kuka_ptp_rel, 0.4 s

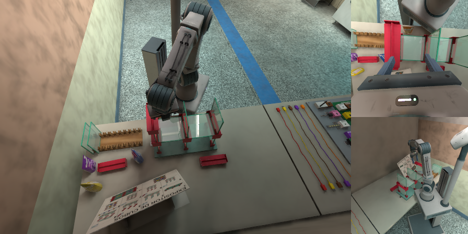R joints 42 10 -46 100 -2 91 143, 82 -362 1240, -16 30 -94, 78 62 6, 82. Torso joints 594. Base. Camera 278 -688 1825, -21 48 -85, 92 39 -1

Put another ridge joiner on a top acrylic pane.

PTP_REL {A1 -9.28, A2 3.53, A3 7.07, A4 0.48, A5 -2.36, A6 -5.41, A7 -0.36}
